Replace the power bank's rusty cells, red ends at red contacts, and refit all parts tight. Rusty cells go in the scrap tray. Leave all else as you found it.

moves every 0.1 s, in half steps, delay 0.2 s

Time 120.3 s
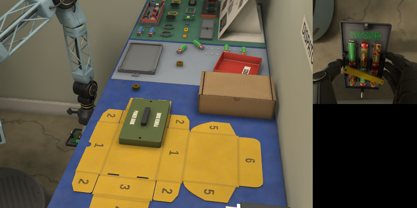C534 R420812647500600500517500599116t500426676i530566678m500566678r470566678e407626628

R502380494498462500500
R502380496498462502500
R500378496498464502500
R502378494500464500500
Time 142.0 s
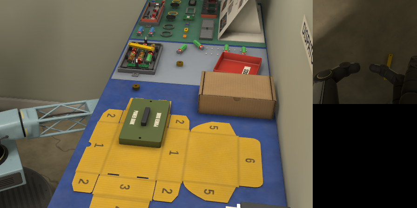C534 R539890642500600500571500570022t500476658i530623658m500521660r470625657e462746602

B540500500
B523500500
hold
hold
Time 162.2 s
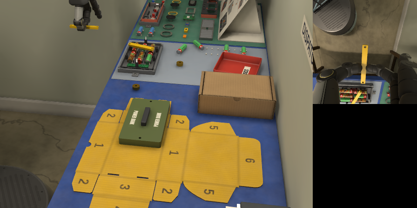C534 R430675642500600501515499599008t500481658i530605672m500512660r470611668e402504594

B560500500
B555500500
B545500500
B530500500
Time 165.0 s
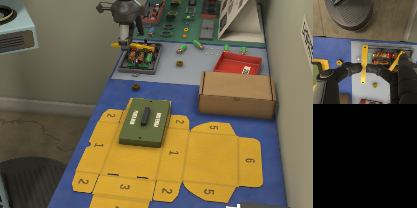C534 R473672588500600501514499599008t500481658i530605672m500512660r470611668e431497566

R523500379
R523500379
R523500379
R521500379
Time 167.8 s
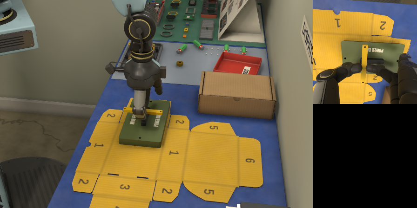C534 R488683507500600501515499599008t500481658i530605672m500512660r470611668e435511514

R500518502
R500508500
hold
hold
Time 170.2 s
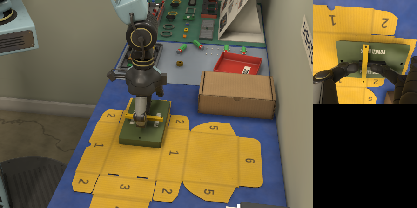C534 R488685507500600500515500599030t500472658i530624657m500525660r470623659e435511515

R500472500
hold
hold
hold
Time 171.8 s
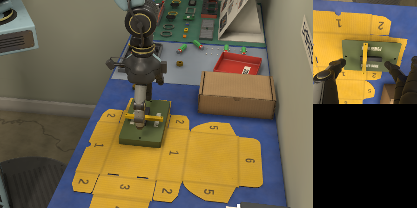C534 R488677507500600500515500599139t500418679i530625657m500580680r470625657e431508516

hold
R500486510500504500500t500503500m500497500
R499474524500510500500t500507500m500493500
R497476556500526500500t500509500m500490500
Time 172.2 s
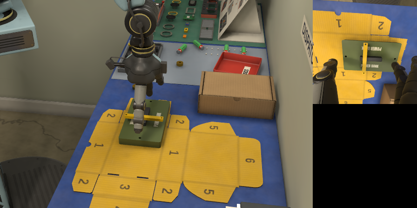C534 R488677508500600500515500599152t500408676i530625657m500590678r470625657e431507516

R494490584500540500500t500510499m500490499
R495500604500548500500t500501500i500499501m500497501r500498501
R493500608500550500500t500497500i500501500m500501500r500499500
R493498606500552500500t500499500m500499500
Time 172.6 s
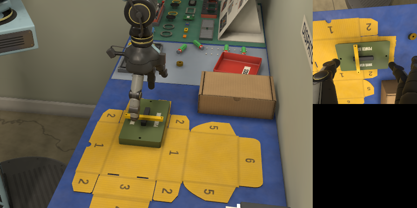C534 R488674520500600500535500594136t500418676i530625657m500578678r470625657e432503529

R493500604500550500500t500504499r500502499
R495500602500550500500
R493500602502548500500t500502500i500499500m500498500r500500501
R495498600502548500500t500499500i500500499m500501500r500499501
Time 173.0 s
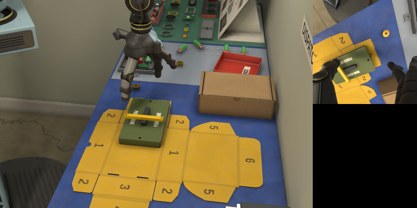C534 R486674541500600500566500575135t500418676i530625657m500577678r470625656e435500546

R492500598502548500500t500501500i500501499m500501500e505496568
R492500600500548500500t500503501i500502498m500495501r500499501e503498556
R493500600500548500500t500501500i500504496m500500499r500499500e502500546
R493500602500548500500t500502500m500498500e502502542
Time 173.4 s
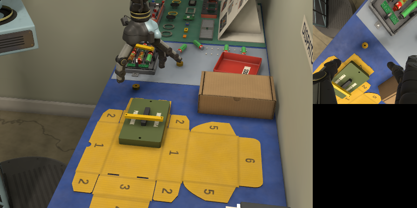C534 R485674561500600500587500549134t500419676i530621661m500577678r470625657e436499560

R494500600502548500500t500501499i500505496m500502499r500501499e502502550
R495500600502548500500r500505496e499502562
R494500598502550500500r500505496
R493500602502550500500i500504496m500501500
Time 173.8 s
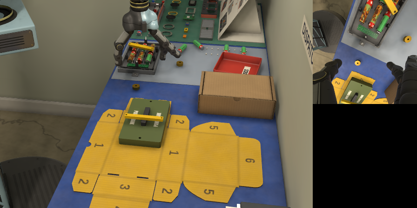C534 R484674581500600499599500517130t500422676i530621661m500575678r470621660e436499571

R493500602502548500500t500499500
R493500602500548500500
R493500602500550500500i500504496
R493500602502548500500i500503497
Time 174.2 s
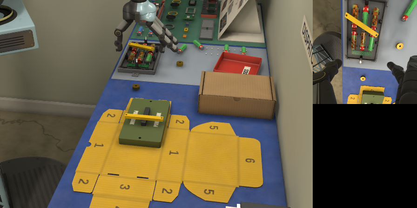C534 R483674601500600500598500483132t500421675i530622659m500577678r470624658e434500587

R494500588502542500500
R497500568502534500500i500504496
R498500538500518500500
R499500514500506500500
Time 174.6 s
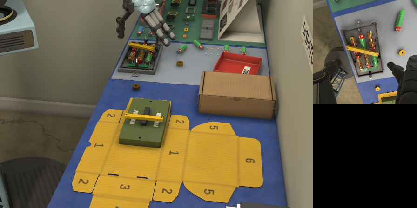C534 R481674620500600500588500452133t500421675i530621660m500577678r470623658e430502601

hold
hold
hold
hold
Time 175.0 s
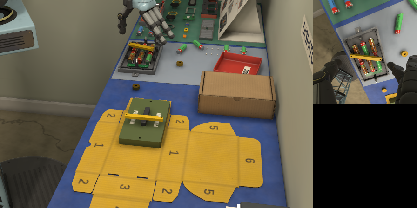C534 R481674623500600500585500447133t500421675i530621660m500577678r470623658e430503602

hold
R498516496509500486500
R494530494519500471500
R492540492523502467500
R496538496519502471500
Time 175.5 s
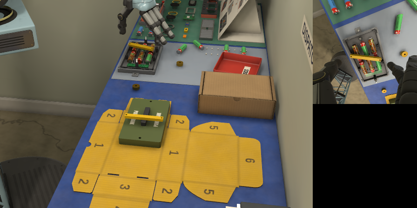C534 R481676623506600503585497448133t500421675i530621660m500577678r470623658e431502600

R500536500511500481500
R504530502
R504520502
R502508502502500498500
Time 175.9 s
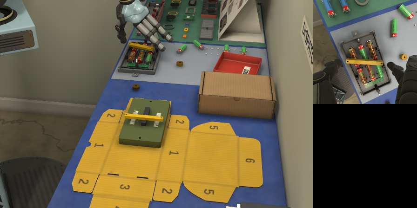C534 R481683623522597513584488447133t500421675i530621660m500577678r470623658e438505596

hold
hold
hold
Rt500503500i500503497m500497500
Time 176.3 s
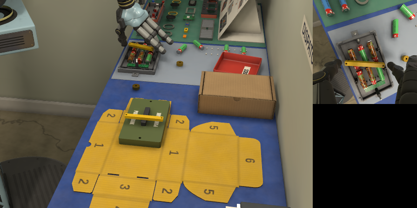C534 R481685623523596514584488447133t500421675i530621660m500577678r470623658e439506595

R500500500t500507500m500493500
Rt500510500m500490500
Rt500511500i500504496m500489500
Rm500495500
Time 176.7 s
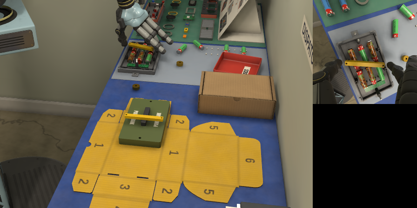C534 R481685623523596514584488447125t500425675i530620661m500572678r470623658e439506595

Rt500504500m500499500
Rt500499501i500503497m500489501r500500499
Rt500507502i500500499m500475500r500497503
Rt500517502i500497503m500462498r500493506
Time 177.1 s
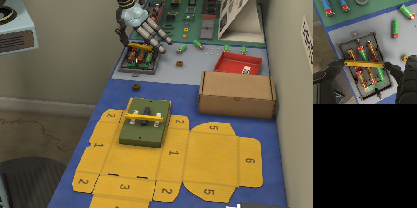C534 R481685623523596514584488447112t500432676i530620661m500567678r470623658e439506595

R500500500498498502500t500519502i500495504m500466498r500492506
R500502502494500510500t500525500i500494504m500462496r500491507
R502504502491502516500i500494504m500463496r500493505
R502504504487504521500t500522500i500494504m500465497r500493505
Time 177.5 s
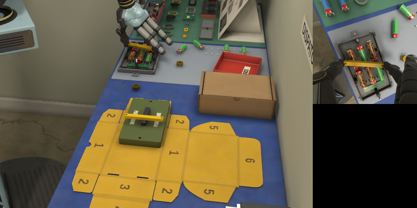C534 R482685623522597514584488447108t500431677i530615665m500562678r470615665e439506596

R502502504485502523500t500519500i500493504m500467497r500496503
R502502504485500523500t500517500i500493504m500470498r500496502
R502502504487500521500t500515501i500494503m500473499r500499500
R502498502491500514500t500514500i500494503m500475499
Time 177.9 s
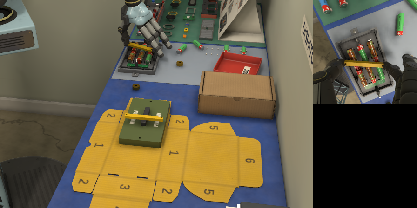C534 R482685623508600505584496446108t500432676i530606671m500563678r470609670e438509604

R500494500t500512500i500494503m500476499
R498492500i500494503m500478500
R498490500t500511501i500495502
Rt500512501
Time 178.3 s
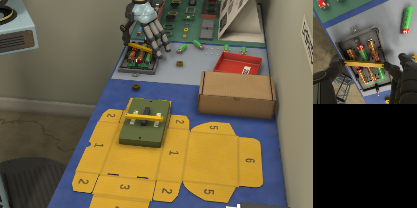C534 R482685623500600500584500446109t500431676i530599674m500563678r470602674e438510607

Rt500520501i500499500m500468498r500507496
Rt500525501m500464497
Ri500499500m500464496r500506496
Rm500463496
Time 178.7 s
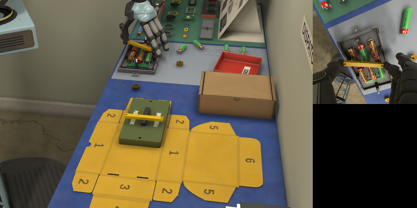C534 R482684623500600500584500446108t500431676i530595676m500562678r470603673e437509607

hold
hold
hold
hold
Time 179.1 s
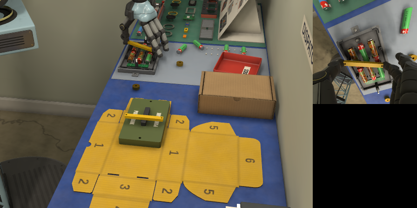C534 R482684623500600500584500446108t500430676i530594676m500562678r470604673e437509607

R500480500
R500462496
R499458486
R501470472500498500500
R505486444500494500500
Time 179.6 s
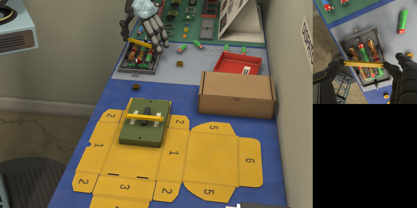C534 R482679622500600500584500446108t500431676i530594676m500562678r470604673e433506604

R508494414500490500500
R509498387500486500500
R510500373500486500500
R512500369500486500500
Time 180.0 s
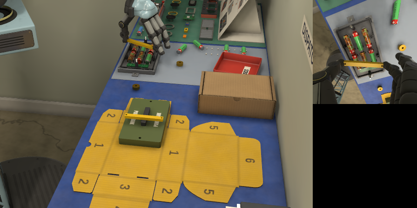C534 R483677607500600500588500452108t500431676i530594676m500562678r470604673e435503594

R510500367498486500500
R510500371498486500500
R508500374498486500500e512498409
R510500373500486500500e510500407
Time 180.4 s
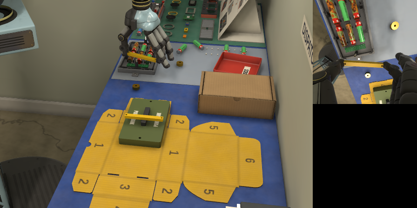C534 R485677581500600500592500461108t500431676i530594676m500562678r470604673e438501577

R512500371500486500500e506502410
R510500369498486500500
R508500372498486500500
R510500369498484500500
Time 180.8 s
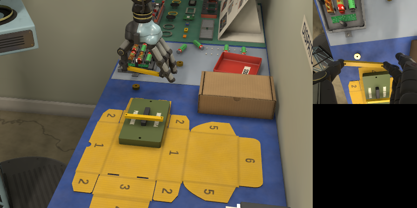C534 R487677556500600500595500470108t500431676i530594676m500562678r470604673e439502559

R510500367500486500500
R511500379500486500500
R509498393498488500500
R505502422498492500500
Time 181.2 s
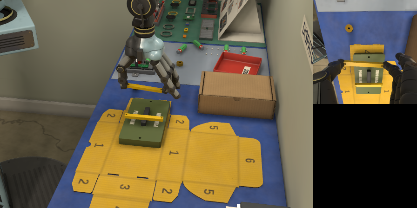C534 R489677530500600501598500480108t500431676i530594676m500562678r470604673e439504541

R504506450498494500500
R503506476
hold
R500500500
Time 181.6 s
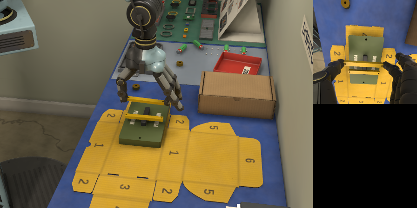C534 R490678518500600500599500485108t500431676i530594676m500562678r470604673e439506534

hold
hold
hold
hold
hold
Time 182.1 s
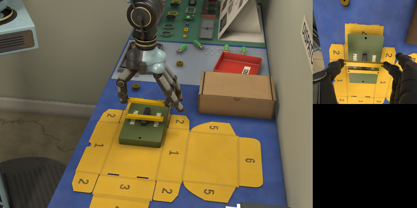C534 R490678518500600500599500485108t500431676i530594676m500562678r470604673e439506534

R502516502
R504530504
R504536504
R502528502
R498514500
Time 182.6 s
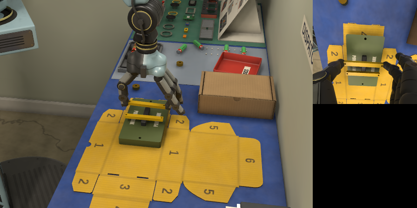C534 R491683519500600500599500485108t500431676i530594676m500562678r470604673e443509534

hold
hold
hold
hold
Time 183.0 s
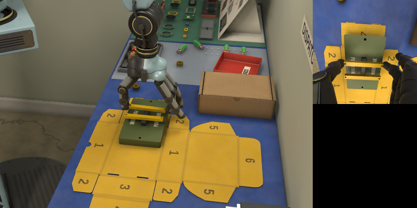C534 R491684519500600500599500485108t500431676i530594676m500562678r470604673e444510533

R500500500502500500500t500512501m500481500r500502499
Rt500499500m500500501r500501500
Rm500501500
hold
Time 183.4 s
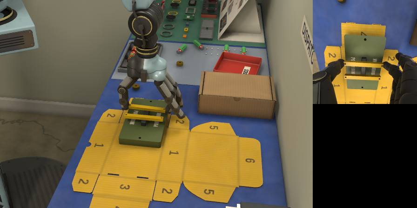C534 R491684519500600500599500485109t500430676i530594676m500563678r470604673e444510532

Rt500500501m500500499
Rt500499500i500502499m500501500r500502499
Rt500494500i500506498m500505500r500504497
Rt500488500i500515492m500513500r500509494
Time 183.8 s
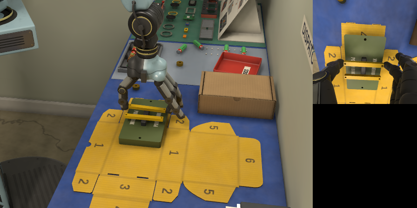C534 R491684519500600500599500485113t500428676i530594676m500565678r470603673e444510532

Ri500517491r500510493
Rt500494500i500516490m500507500r500511492
Ri500514490r500509493
Rt500502499i500512491r500509493
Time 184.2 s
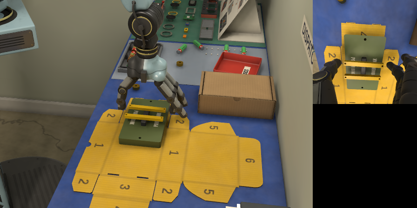C534 R491684519500600500599500485136t500417676i530612667m500576678r470613666e444510532

R500492500i500509493r500508493
R500478500t500503499
R500468500t500502500r500503497
R498468500t500502500i500502498r500504496
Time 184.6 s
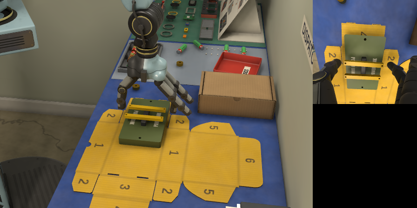C534 R491683519500600500599500485134t500419676i530623658m500577678r470621660e442509533

R500478500
hold
Rr500505496
R500500502
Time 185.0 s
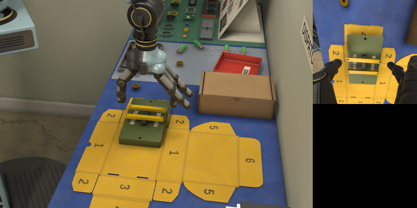C534 R491678519500600500599500485132t500421676i530623659m500577678r470621660e439506534

Rr500503497
hold
hold
R493500524500512500500t500503500i500502498m500496500
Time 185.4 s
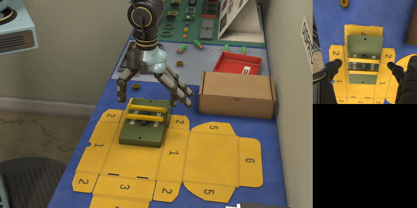C534 R491678519500600500599500485132t500422676i530623659m500577678r470625657e439506534

R486500555500526500500t500507500m500493500
R482500587500540500500t500510500m500490500
R477500603500548500500t500510500m500489500
R475500609500552500500t500508500m500489500
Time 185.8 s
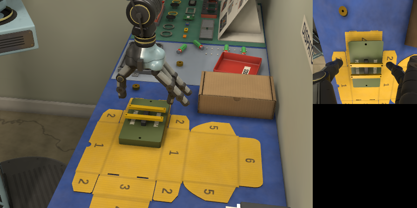C534 R488678528500600501595500470120t500427676i530622659m500570678r470625657e440504541

R473500609500552500500t500506500m500488500
R475500607500550500500t500506500m500488500
R477502603500548500500t500507500m500488500
R479500601500548500500t500508500m500488500
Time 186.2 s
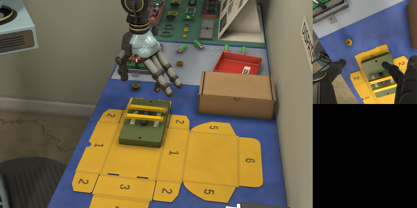C534 R483678550500600500578500438098t500435676i530622659m500557678r470625657e439502559

R476500599502548502500t500509500m500488500e489496571
R476500597502546502500t500509500m500488500e487496565
R476502595502544500500t500509500m500488500e485498563
R478500599500546500500t500509500m500488500e483498561
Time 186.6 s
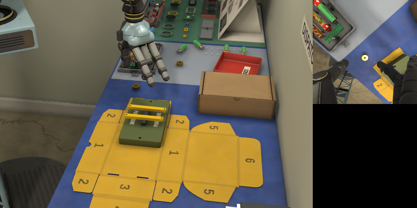C534 R479678569500600500554500416076t500443676i530622659m500543678r470625657e437501575

R477500603500548500500t500510500m500488500e482498553
R477500603502550500500t500511500m500488500e482498549
R477500603502548500500t500512500m500488500e484500547
R477500601502548500500t500512500m500489500e482500549
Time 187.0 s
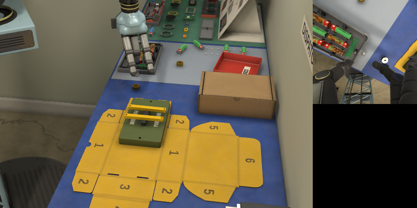C534 R474678590500600500523500403051t500454676i530622659m500529678r470625657e434500587

R478500595500546500500t500512500m500495500e480504555
R482504583502540500500t500512500m500496500e481506557
R489512557502526500500t500512500e496512542
R493520528502514502500t500512500m500498500
